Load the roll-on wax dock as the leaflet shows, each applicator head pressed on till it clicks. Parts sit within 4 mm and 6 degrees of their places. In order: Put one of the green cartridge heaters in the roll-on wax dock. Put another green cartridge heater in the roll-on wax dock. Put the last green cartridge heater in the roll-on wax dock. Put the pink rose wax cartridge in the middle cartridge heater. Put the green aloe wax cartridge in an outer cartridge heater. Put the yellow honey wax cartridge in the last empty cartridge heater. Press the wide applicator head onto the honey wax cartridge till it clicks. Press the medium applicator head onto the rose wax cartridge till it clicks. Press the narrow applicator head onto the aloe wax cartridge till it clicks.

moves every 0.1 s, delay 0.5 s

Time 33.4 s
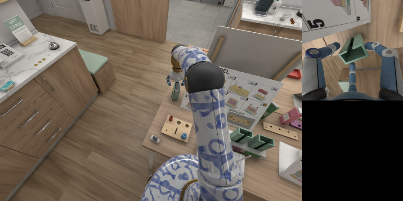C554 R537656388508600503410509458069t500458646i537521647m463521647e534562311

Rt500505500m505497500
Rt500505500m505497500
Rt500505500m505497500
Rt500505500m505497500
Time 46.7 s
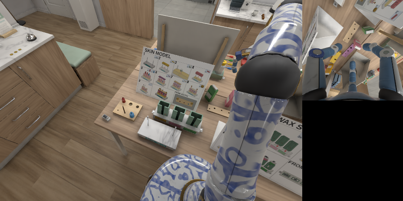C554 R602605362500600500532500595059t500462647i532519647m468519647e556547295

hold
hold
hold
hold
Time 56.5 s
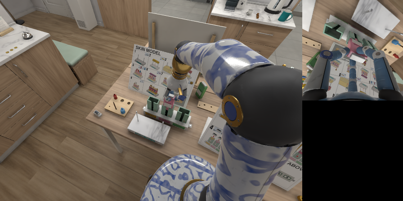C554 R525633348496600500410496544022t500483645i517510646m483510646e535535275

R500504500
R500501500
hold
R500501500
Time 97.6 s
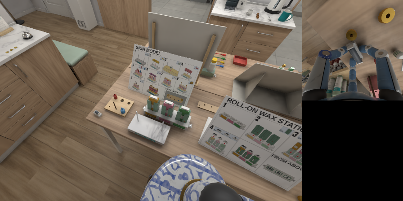C554 R689677249500600500487500599032t500478647i523514647m479512647e621591211

Rt500509497i488494496m510494495
Rt500514494i482490491m517491490
Rt500514493i480489490m518490489
Rt500511495i480488490m516495492
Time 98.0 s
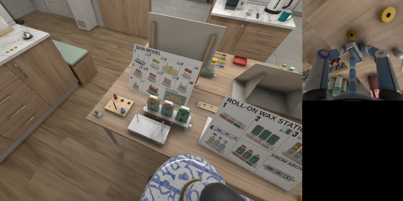C554 R689677249500600500487500599032t500476647i524513647m481511647e621591211

Rm511501496
Ri481486491m509505499
Rm509506498
Ri481485490m510506497e500491506
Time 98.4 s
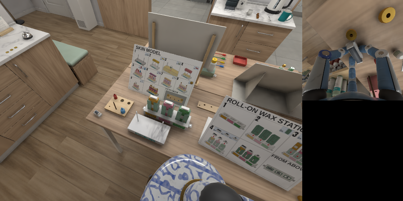C554 R689677249500600500487500599023t500482645i523513646m486505645e621591211

Re500482514
Ri481484490m511507497e500479518
Re499480519
R500500499e499483517
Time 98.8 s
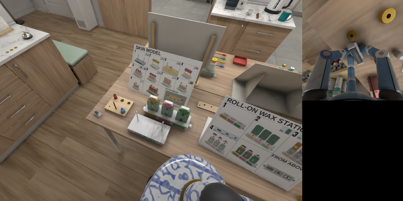C554 R689677249500600500487500599018t500485644i522514646m490500642e621591211

R500494499i481484489m511508497
R499486500500499500500
R494476502i478488490m511497494e492488493
R488467504500497500500
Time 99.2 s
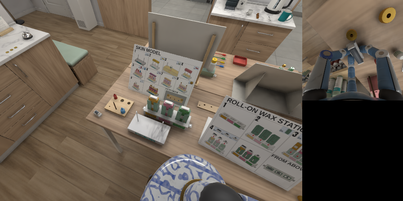C554 R689678249500600500487500599018t500485644i523513646m490501642e621585216

R479461507500495500500
R472457510500494501500
R469456512500493501500i482485490m512500494
R468455513501493501500m512501494
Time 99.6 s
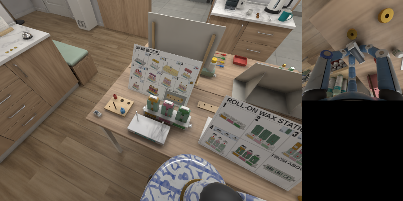C554 R688674249500600500486500599018t500486644i525513647m491503643e619578219

R467456513501493502500m512502495
R465458514500492502500i482485490e471468503
R462463515500491502500e469469505
R458469517500490502500i482484490m512503495
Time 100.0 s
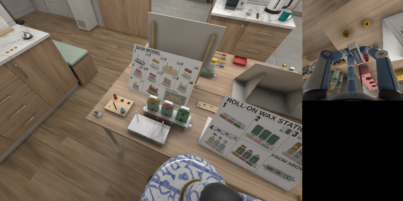C554 R678657253501600500479500598017t500486644i521515646m490499642e610564216

R454480518500489502500
R451491520501489502500
R449496523501488502500
R449498523500488502500
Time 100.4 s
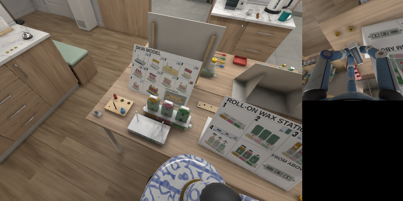C554 R666641258500600500470500595017t500486644i522515646m490499642e600554216

R449499523500488502500e471484511
R449499524501488502500t500508496i482484490m511504496e472486510
R449499525501488502500e477490506
R450499525500488502500e483494502
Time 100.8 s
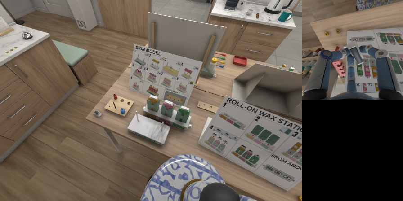C554 R644632266500600499453500588017t500486644i522514647m491499641e583541219

R450499526500488502500e489497500
R450498528500488502500e494498500
R450498529501488502500
R451499529501488502500
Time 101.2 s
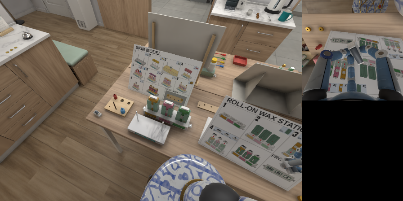C554 R622632276499600499438500579017t500486644i523514647m491500642e571535223

R451499530500488502500
R451499530500488502500
R452499531501488502500
R452498532501488501500
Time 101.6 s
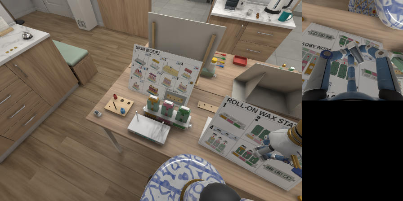C554 R601631287499600497426501567017t500486644i524513647m491500642e567533224

R453498533500488501500
R454499534500488502500i480485489m511504497
R454498535501488502500
R454498534501489502500
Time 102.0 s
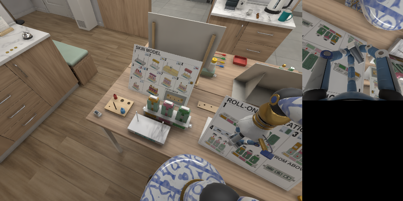C554 R582631298498600496416500555017t500486644i524513647m491500642e566532230

R454498535500489501500
R455498536500488501500
R456498536501488501500e458508530
R456498537501488501500
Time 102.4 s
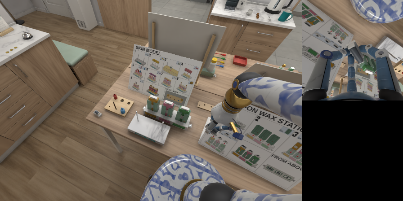C554 R560631313498600495407500537017t500486644i524513647m491500642e554529247

R455498537501488501500
R456499537501488502500
R456499538501488502500
R456499538500488501500e471521529
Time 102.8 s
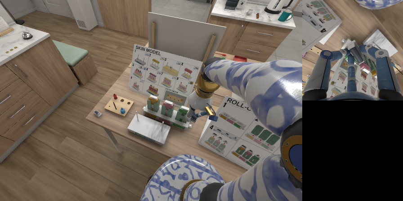C554 R541631328499600493402500521017t500486644i524513647m491500642e536531261

R457499538500489501500e472524529
R461501534501490501500
R470508526501492501500i479485489m511505496
R481514517501494501500
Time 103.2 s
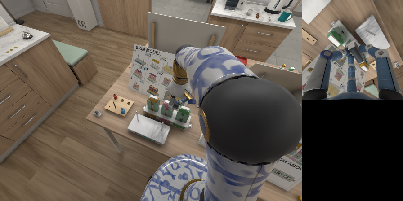C554 R524630341499600493400499506017t500486644i524513647m491500642e525535270

R491513508t500507496i478488489m510499494
R497508502
R500504500
R500502501i480486490
